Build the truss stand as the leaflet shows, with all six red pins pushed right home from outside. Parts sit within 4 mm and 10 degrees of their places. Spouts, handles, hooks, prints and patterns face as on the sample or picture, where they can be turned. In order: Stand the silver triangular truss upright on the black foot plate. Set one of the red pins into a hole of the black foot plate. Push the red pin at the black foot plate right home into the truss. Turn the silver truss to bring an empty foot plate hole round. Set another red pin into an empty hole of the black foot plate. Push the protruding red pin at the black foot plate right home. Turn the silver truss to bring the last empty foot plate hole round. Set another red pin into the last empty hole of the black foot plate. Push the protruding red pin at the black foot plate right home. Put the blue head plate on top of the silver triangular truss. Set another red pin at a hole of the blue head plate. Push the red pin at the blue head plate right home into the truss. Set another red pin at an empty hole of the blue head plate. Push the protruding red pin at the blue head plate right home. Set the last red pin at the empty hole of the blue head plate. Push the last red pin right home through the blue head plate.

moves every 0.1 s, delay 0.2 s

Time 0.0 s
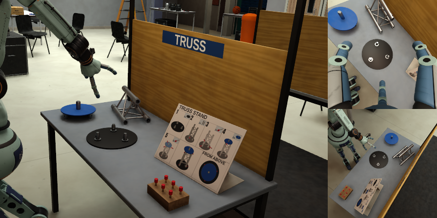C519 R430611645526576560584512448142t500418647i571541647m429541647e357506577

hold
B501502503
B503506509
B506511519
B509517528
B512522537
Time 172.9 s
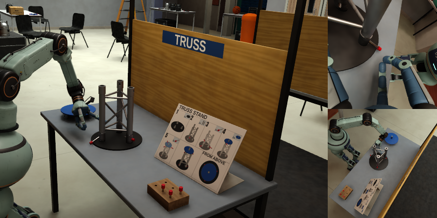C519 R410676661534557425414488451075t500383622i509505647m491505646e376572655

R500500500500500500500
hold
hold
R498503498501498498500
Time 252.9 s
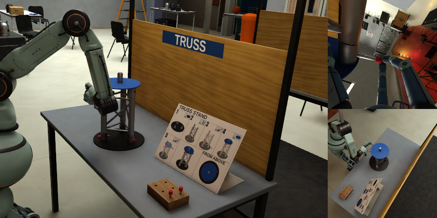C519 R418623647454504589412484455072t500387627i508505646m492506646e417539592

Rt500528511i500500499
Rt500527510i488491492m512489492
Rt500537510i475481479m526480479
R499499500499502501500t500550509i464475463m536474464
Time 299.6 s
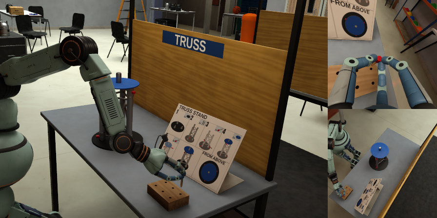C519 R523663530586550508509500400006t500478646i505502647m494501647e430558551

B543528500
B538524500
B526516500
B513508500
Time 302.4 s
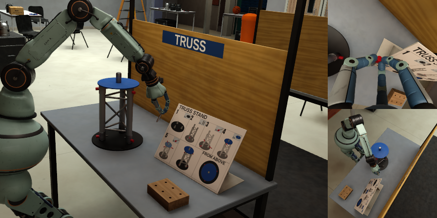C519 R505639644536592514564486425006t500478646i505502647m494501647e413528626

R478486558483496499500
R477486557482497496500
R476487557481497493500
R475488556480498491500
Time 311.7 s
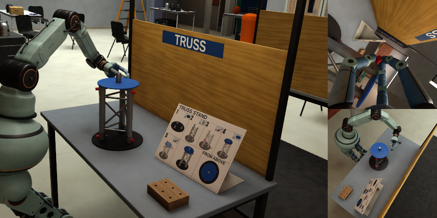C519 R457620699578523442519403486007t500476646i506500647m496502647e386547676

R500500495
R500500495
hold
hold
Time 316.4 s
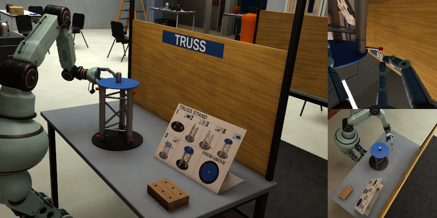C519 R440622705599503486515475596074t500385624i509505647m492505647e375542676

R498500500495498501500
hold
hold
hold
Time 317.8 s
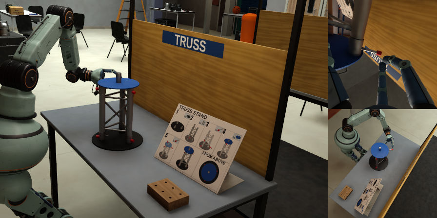C519 R449623704599504487513486598074t500385624i509505647m492505647e380543675

R513501498
R511500498
R509500498
R506500499
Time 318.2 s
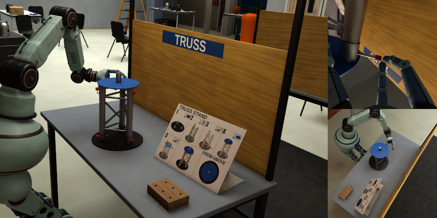C519 R455624703599504487513486598074t500385624i509505647m492505647e384543674

R503501500500501500500
hold
R500500500m499500500
hold
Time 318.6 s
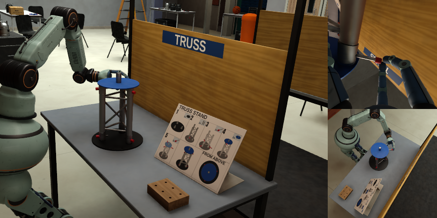C519 R457624703599504486514486598074t500385624i509505647m492505647e384543674

hold
R499500499500499500500t500520515i495497500m504497500
R499500498499499501500t500538522
Rm500500499
Rt500523510i496498498m504498498
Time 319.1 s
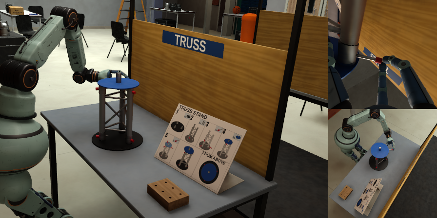C519 R456624703599504487513486598062t500400637i507504648m492505648e384543674

Rt500527510i485489489m515488490
Rt500537511i472480475m528479477
R501499501501500500500t500551510i462474459m537473461
R500498498503501500500t500554509i461475455m536473459
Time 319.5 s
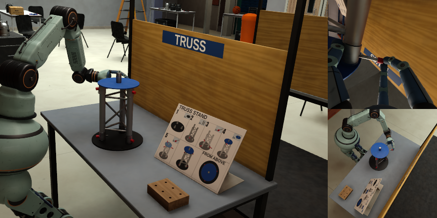C519 R456624702599505486514487598059t500406639i506506648m494508647e384543674

R500498498503502500500t500551509i461481458m533479463
R500497499503502499500t500548506i464486464m531485467
R499497498503502499500t500544504i465487464m530486467
R499497497503502500500i466486464
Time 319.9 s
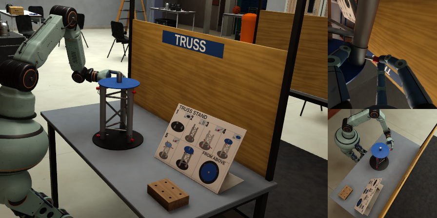C519 R456624700599505484517484597044t500420645i506495644m497498643e384542673

R499497496503502500500i466486464m529485467
R499497496503502500500t500540502i467485464m528484467
R499497495503502500500m527484468
R499498494503502500500t500537502i468485466m526484468
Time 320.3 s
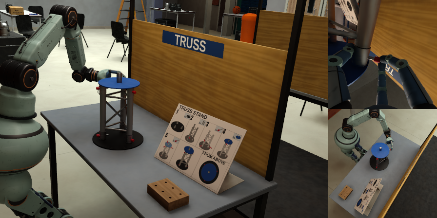C519 R456623699598506481519480596039t500426646i507497645m498500643e384542673

R499498494503502500500t500536501i469485466
R499499494i470486467m525485469
R498499494502501500500i471486469m524485470
R498499493502501499500t500532500i472486471
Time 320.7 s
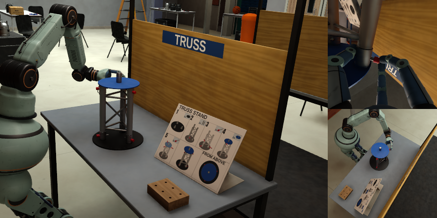C519 R455623696597507478523476594036t500432647i507497643m497500642e384540672

R498500493503500499500t500530500
R498500493i472486472m523484471
R498500492503500500500t500527500i472486473
R499500492503500500500i472486474
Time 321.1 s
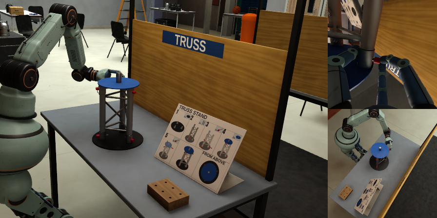C519 R455623694597507477524473593033t500437648i507497642m497501641e384540671

R499500493i472487475
R500500495501500499500m523484472
Ri473488476
R500501497t500523499i473489477
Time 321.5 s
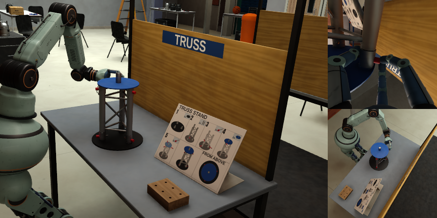C519 R454622693597508477524470592031t500439648i507497642m498501640e384539671

Rt500523500i473489478
Ri473490479
Ri474490480
R500500498501499500500
Ri474491480
Rt500521500i475492483m522485476
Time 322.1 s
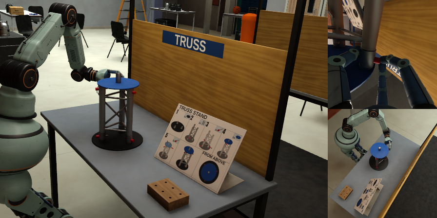C519 R455622693597507477524470592031t500439648i507497642m497501640e384539671

Rt500486499i511503504m490504506
Rt500482497i517506507
Rt500478494i520508507m491504505
R501501498t500485496i516508505m494502504
Rt500495500i497502500
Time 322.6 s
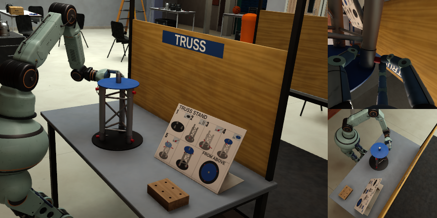C519 R454622693597507477524470592050t500426647i517501647m492504644e384539671

Rt500504502i488499497m500500501
Rt500508503i486498497m502500500
Rt500507502i490499498
Rt500504501m502500500
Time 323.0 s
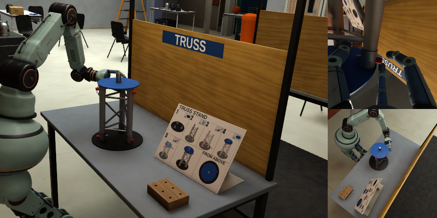C519 R455623692597507477524470592058t500419645i517505648m488505647e384539671

Ri497500500
Rt500501500
Ri498501500m501499500
hold
R499500501
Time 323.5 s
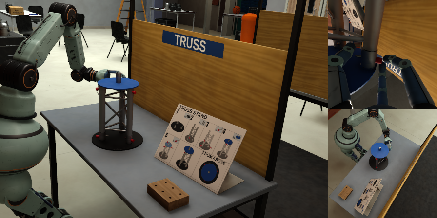C519 R455623692597507477524470592048t500425647i510505647m491505647e384539671

R497500502
R491499504
R483499506
R474498508
R468498509
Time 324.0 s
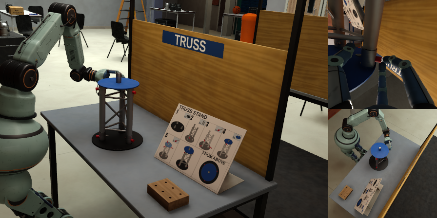C519 R453622693597507477524470592047t500425647i509505647m491505647e383539671

R471498508
R479498505
R489499502
R496500501
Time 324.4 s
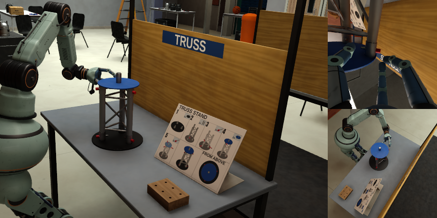C519 R440622697597507478524470592047t500425647i509505647m491505647e375538674

hold
hold
R500500500t500504500i503501500m498502500
R498500502t500525500i532518500m468519500
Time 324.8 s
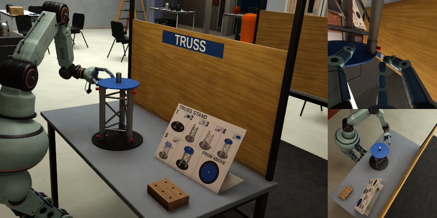C519 R438621698597507478524470592047t500425647i509505647m491505647e374538674

R495500504t500512500i543525500m457525500
R490499507t500494499i549529499m450529499
R487499509t500479500i540523498m460523498
R485499511t500483500
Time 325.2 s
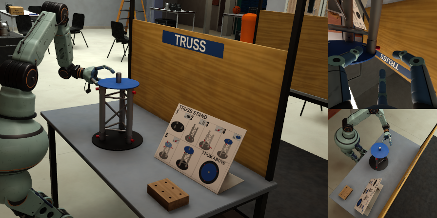C519 R435621699597507477524470592096t500438647i546527649m454527649e373539674

R484499512
R484499512t500494499
R485499510
R489499507t500498500
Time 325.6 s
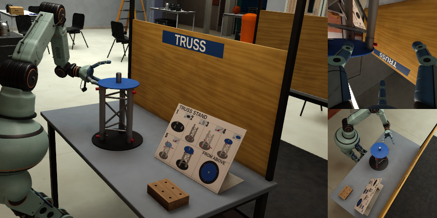C519 R429621704597507477524470592142t500420647i571541647m429541647e369540676

R494500505
R497500503t500501500
hold
hold
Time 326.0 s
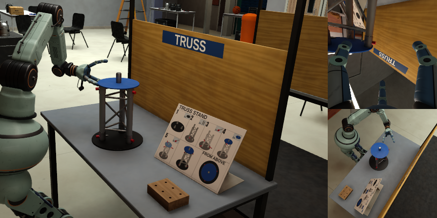C519 R425621707597507477524470592142t500418647i571541647m429541647e366541677

hold
hold
hold
hold
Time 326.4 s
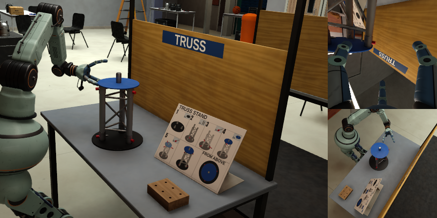C519 R425621707597507477524470592142t500418646i571541647m429541647e366541677

hold
hold
hold
